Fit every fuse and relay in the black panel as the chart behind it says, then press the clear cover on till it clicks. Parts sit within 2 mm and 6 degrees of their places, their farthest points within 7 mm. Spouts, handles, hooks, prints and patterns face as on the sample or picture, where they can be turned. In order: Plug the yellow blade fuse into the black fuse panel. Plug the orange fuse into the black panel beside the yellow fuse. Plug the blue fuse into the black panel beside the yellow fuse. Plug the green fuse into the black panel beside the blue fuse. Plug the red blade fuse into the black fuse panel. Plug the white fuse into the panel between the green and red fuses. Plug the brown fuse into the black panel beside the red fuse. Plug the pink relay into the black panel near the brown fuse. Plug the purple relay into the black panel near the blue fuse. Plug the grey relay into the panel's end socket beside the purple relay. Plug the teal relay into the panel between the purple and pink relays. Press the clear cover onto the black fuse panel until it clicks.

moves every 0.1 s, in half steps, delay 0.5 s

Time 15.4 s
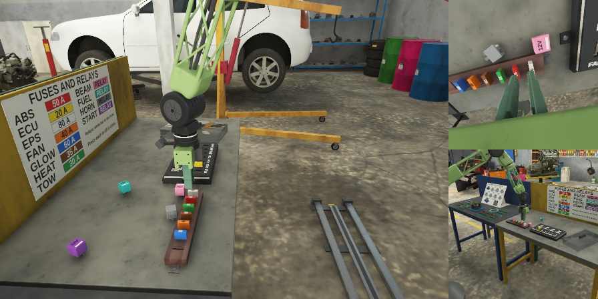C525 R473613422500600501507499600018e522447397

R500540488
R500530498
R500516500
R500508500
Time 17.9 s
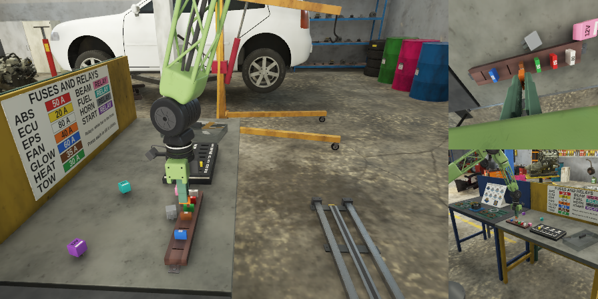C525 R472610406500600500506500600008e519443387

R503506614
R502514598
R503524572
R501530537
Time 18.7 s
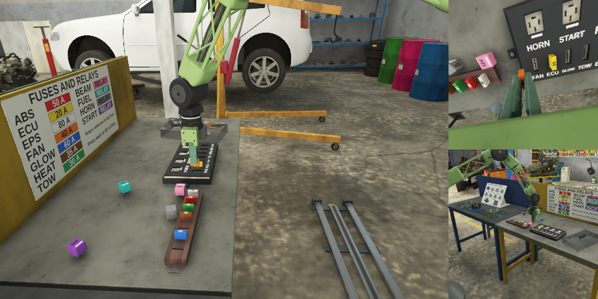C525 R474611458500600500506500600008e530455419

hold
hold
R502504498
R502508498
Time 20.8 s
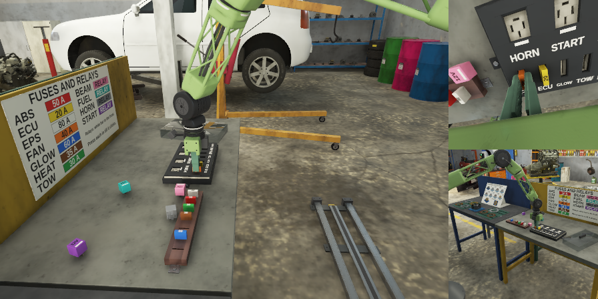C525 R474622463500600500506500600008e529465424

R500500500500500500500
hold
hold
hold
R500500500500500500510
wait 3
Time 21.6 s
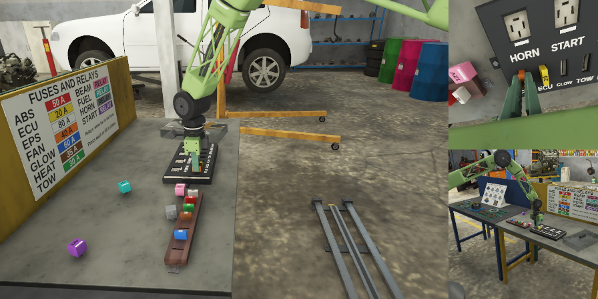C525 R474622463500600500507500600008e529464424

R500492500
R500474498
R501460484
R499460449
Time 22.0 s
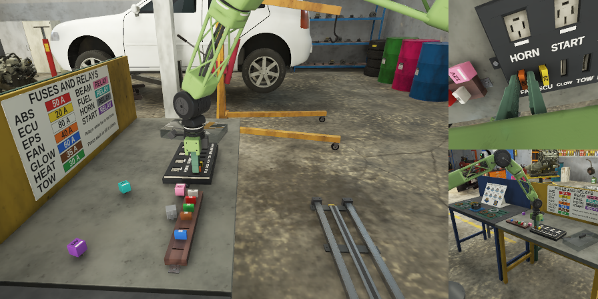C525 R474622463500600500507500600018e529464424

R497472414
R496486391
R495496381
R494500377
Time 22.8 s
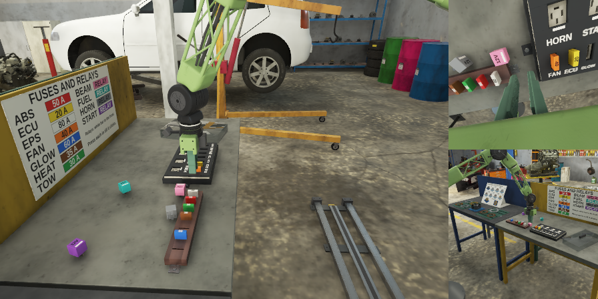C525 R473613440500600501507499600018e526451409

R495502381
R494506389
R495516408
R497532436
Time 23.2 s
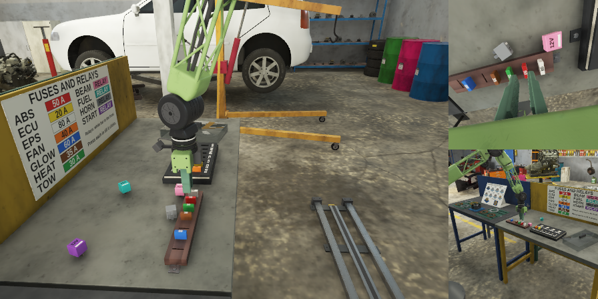C525 R472613413500600501507499600018e520446391

R500542467
R500538490
R500528498
R498518500
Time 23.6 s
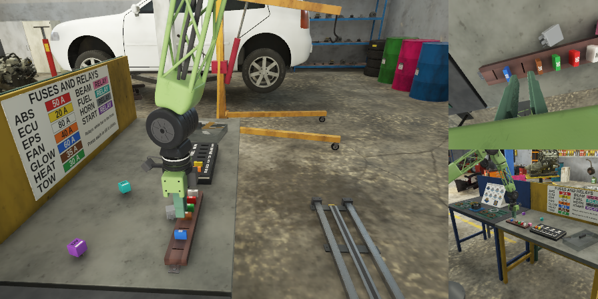C525 R471614389500600501506499600018e514445375

hold
R500504500
hold
hold
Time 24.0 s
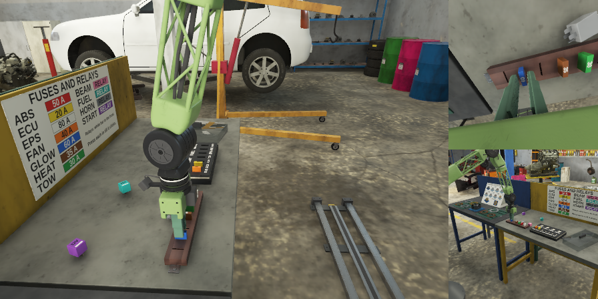C525 R471622385500600500507500600018e510451373

hold
R500498500500500500482
hold
hold
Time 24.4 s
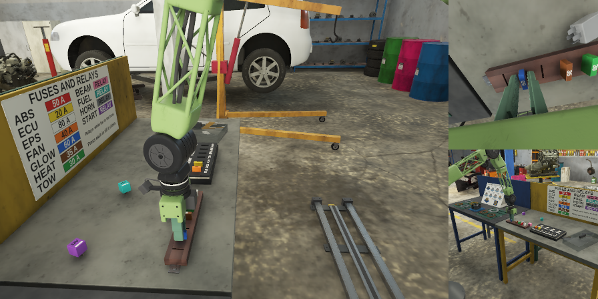C525 R471623385500600500506500600018e510452373

hold
hold
hold
R500494500
R500474500
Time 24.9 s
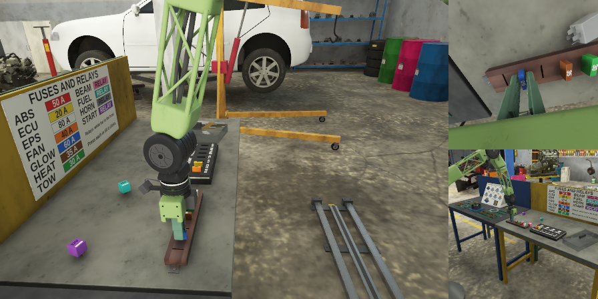C525 R471623385500600500506500600009e510452373

R501454508
R502440531
R503446562
R503466594
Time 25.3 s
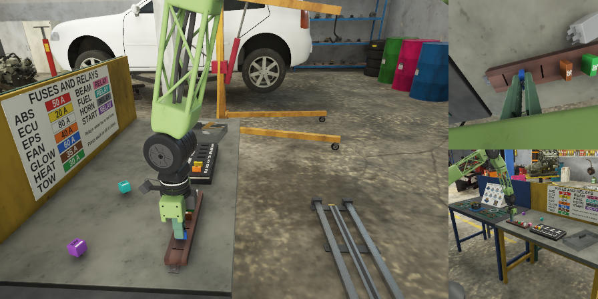C525 R471623385500600500506500600008e510451373

R505486615
R506498623
R506500625
R506500625
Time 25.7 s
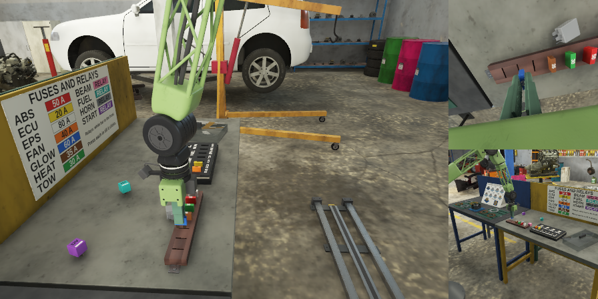C525 R471613389500600500506500600008e514445374

R505500627
R506500625
R506502625
R506502625
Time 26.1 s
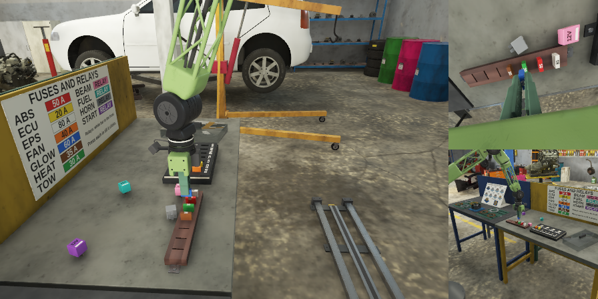C525 R472610418500600500506500600008e522445394

R506500625
R506502623
R506506613
R505514596
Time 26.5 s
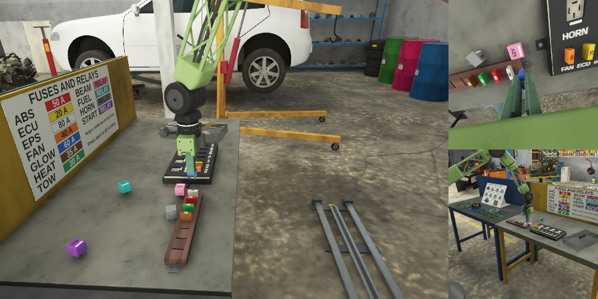C525 R473610442500600500506500600008e526449407

R503524570
R499530536
R500528510
R500518500
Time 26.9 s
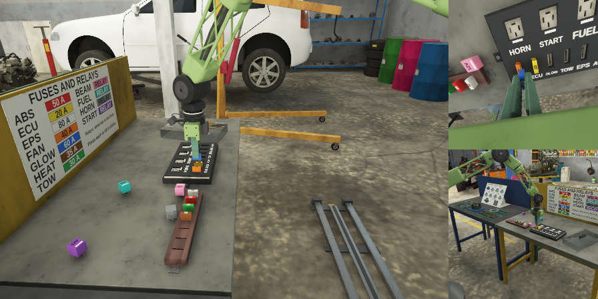C525 R475610469500600500506500600008e532456423

R500508500
R500504500
hold
hold
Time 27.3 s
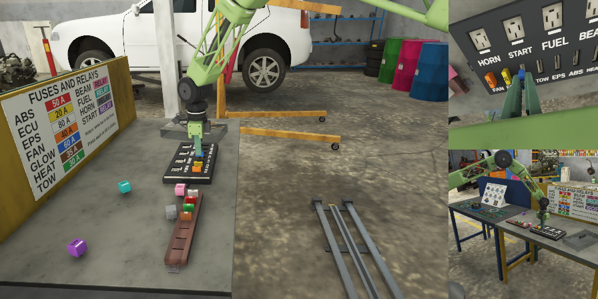C525 R475616481500600500507500600008e534466432

hold
R498502498
R498506498
R500512500
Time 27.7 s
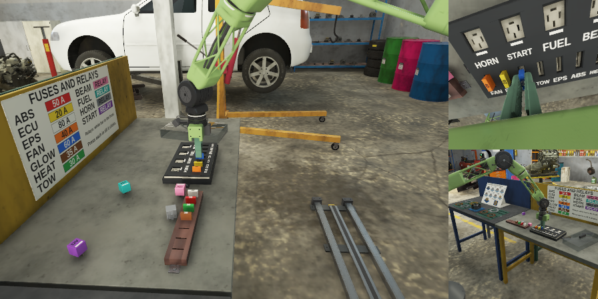C525 R475617481500600500507500600008e534467432

R500518500
R500520500
R500522500
R500522500
R500528500
R500532500
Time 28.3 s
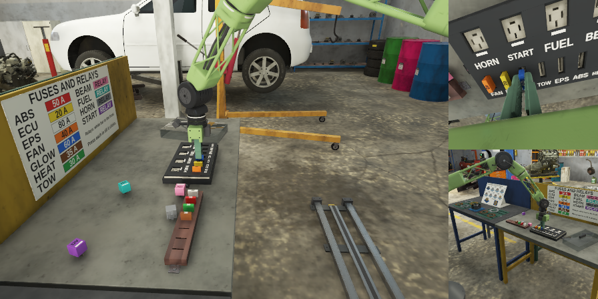C525 R475619481500600500507500600008e534469433

R500532498
R500534498
hold
R500524498
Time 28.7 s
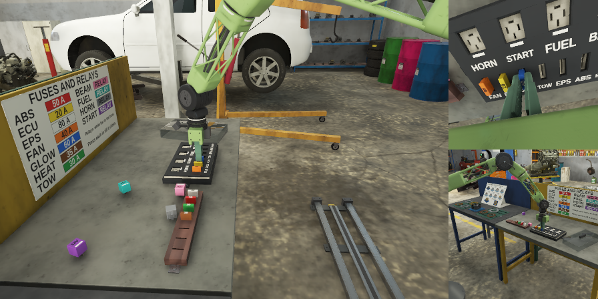C525 R475621481500600501507499600008e533470433

R500512498
R500504498
R500500498
hold
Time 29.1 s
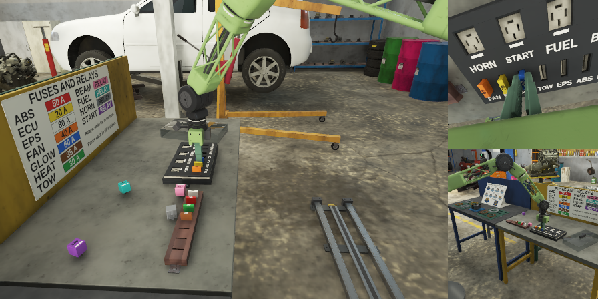C525 R475622481500600501507499600008e533471433

hold
R500498498498500500510
hold
hold
hold
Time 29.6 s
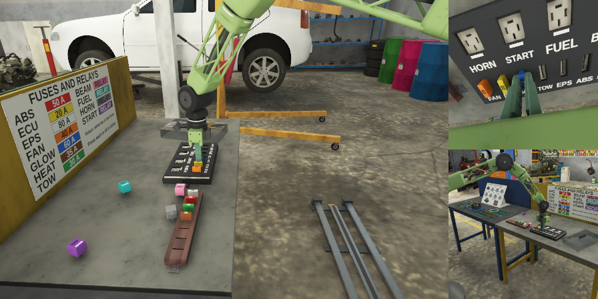C525 R475622481500600501507499600008e533470433

R500490500
R500470500
R498458477
R497462436
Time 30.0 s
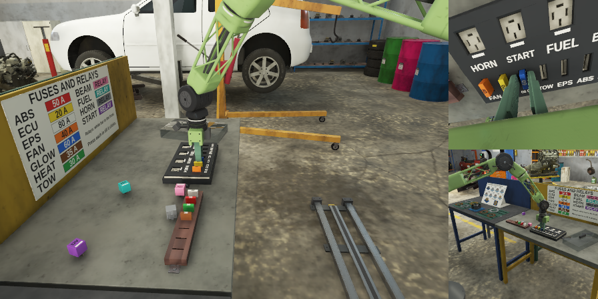C525 R475621481500600500506500600018e533470433

R496476400
R497488384
R496498375
R495502371
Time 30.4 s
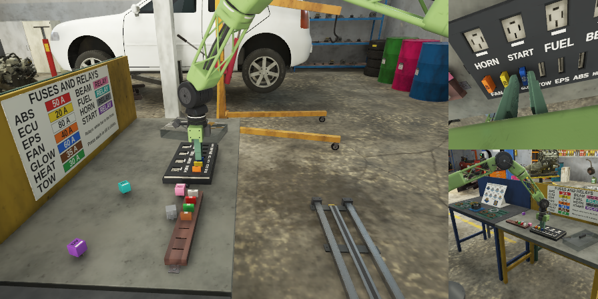C525 R475616479500600500507500600018e534465431

R495500371
R497500373
R496502375
R495506381
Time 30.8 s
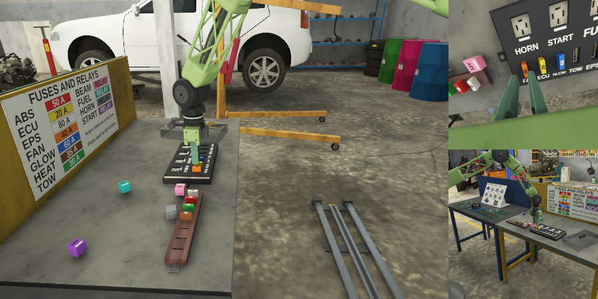C525 R474613455500600500506500600018e529455418

R497516404
R497534436
R498542467
R500540488
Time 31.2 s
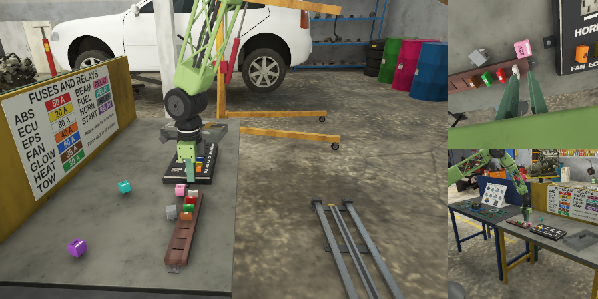C525 R473613431500600500507500600018e525450405

R501528496
R500518500
R500508500
hold
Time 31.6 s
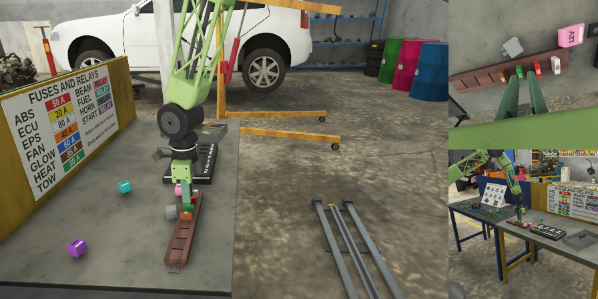C525 R473619412500600500507500600018e517451392

hold
hold
R500500500500500500482
hold
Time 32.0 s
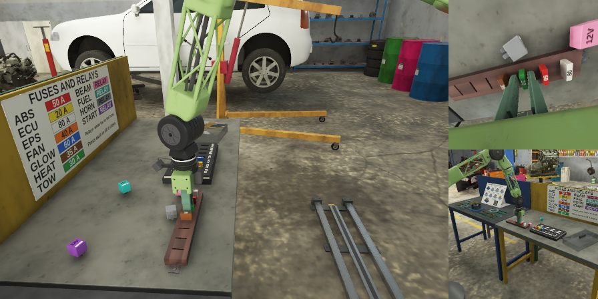C525 R473623412500600500507500600018e516454393

hold
hold
hold
hold
R500490500
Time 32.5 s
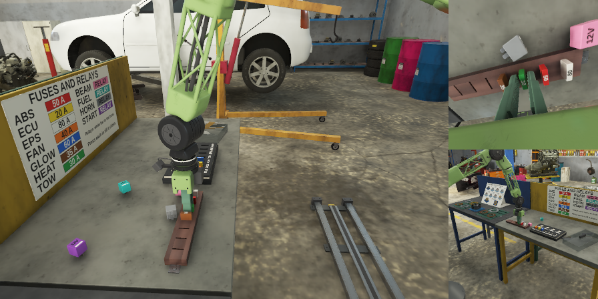C525 R473623412500600500507500600014e516454393

R500472500
R500452512
R502440533
R503448564
R503468594
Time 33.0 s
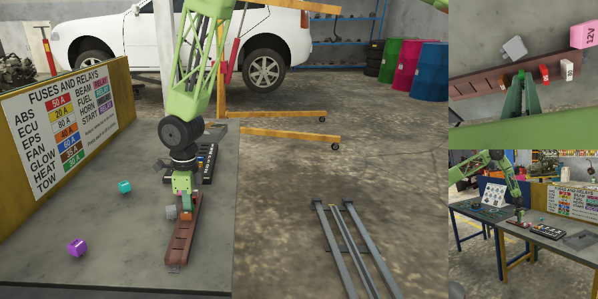C525 R473623412500600500507500600008e516454393

R504490613
R507498619
R506500621
R504500623
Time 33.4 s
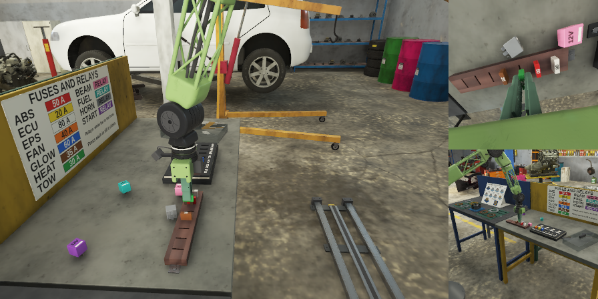C525 R473612416500600500506500600008e522446396

R504500623
R506500621
R505502619
R503502616
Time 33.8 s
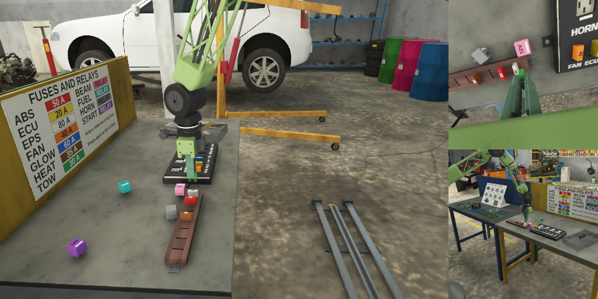C525 R474610441500600499507501600008e528450411

R505510605
R505520586
R502528557
R499528526
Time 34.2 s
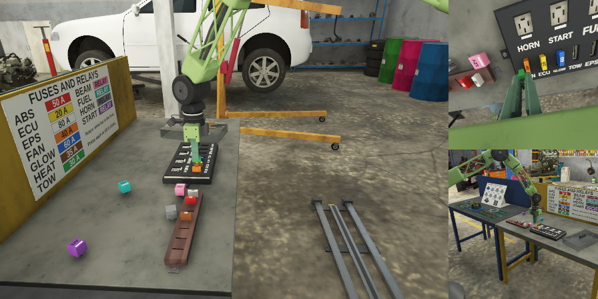C525 R475610468500600499507501600008e534458426

R501524504
R500514500
R500506500
hold
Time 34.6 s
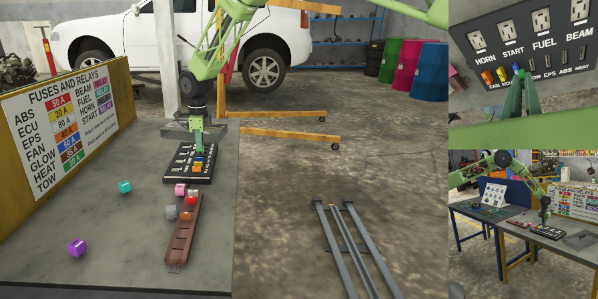C525 R476613489500600499507501600008e537468436

hold
R498504498
R498508498
R500514498
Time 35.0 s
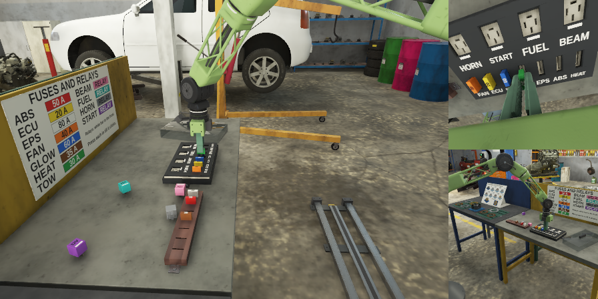C525 R476617490500600500507500600008e536471437

R500518500
R500520500
R500522500
R500524498
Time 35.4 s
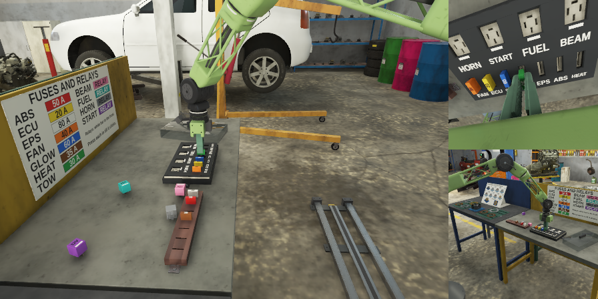C525 R476618490500600500507500600008e536471437

R500528498
R500532498
R502530498
R502534498
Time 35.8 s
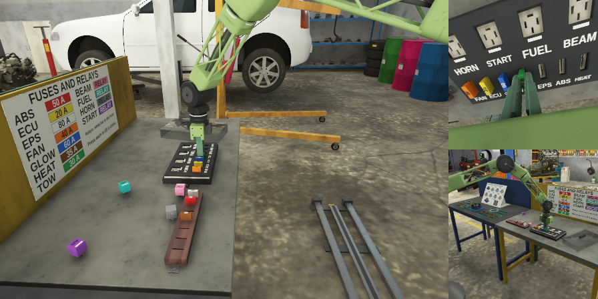C525 R476620490500600500507500600008e536473438

hold
R500524498
R500512498
R500504498
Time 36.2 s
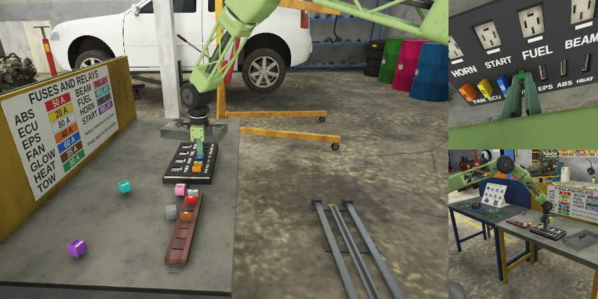C525 R476622490500600500507500600008e535475438

R500500498
R500498498
hold
hold
R502498498500502500510
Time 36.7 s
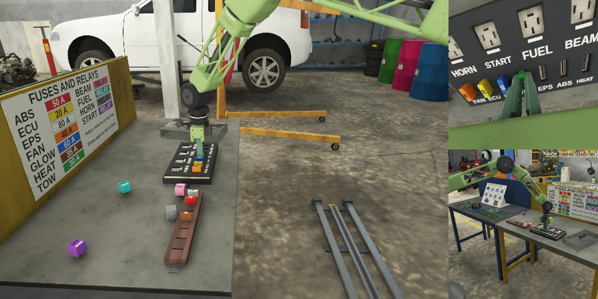C525 R476622490500600500507500600008e535474438

hold
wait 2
R500490500
R500468500
R498458477
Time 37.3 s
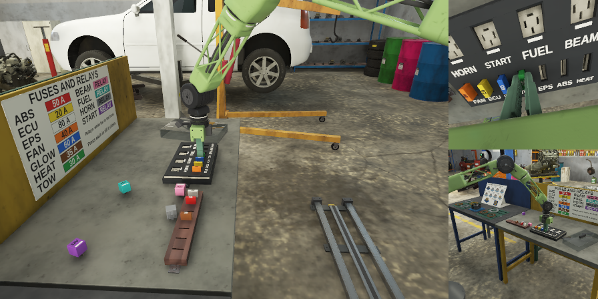C525 R476621490500600500507500600017e536474438

R497464436
R494476399
R495488381
R494498375
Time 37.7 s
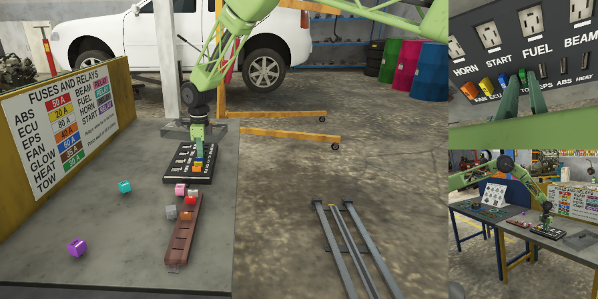C525 R476620490500600500507500600018e536473438

R495502373
R495500373
R497500371
R496502375
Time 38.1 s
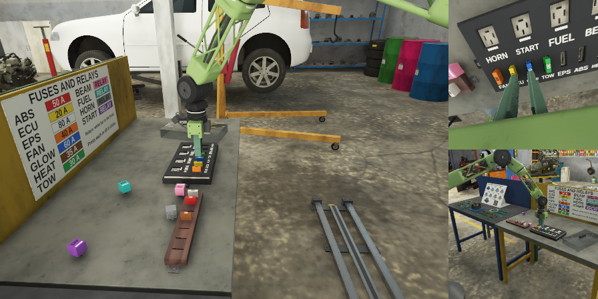C525 R475613471499600500507500600018e533460426

R495506383
R495516406
R498532435
R498542465
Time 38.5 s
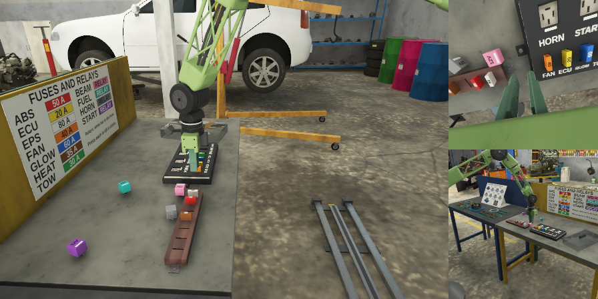C525 R474613447499600501507500600018e528453415

R500540488
R500528498
R500518502
R500508500
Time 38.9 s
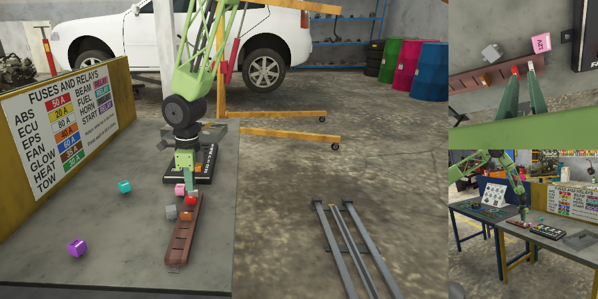C525 R473615423499600501507500600018e522449400

hold
hold
hold
R500500502500500500482
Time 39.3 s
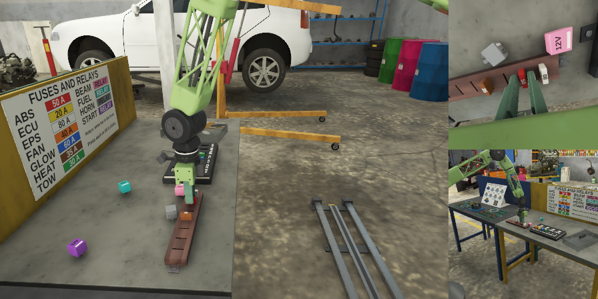C525 R473623421500600500507500600018e518455399

hold
R500500500
hold
R500496500
R500478500
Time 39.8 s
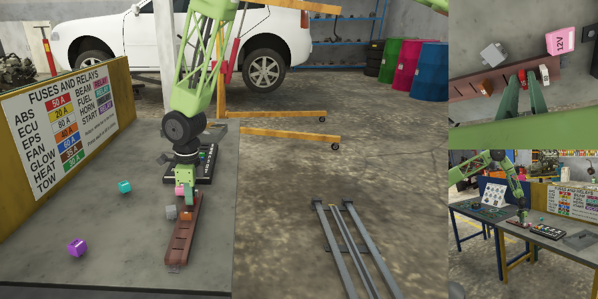C525 R473623421500600500507500600018e518456399

R501458504
R501442527
R502442557
R503460592
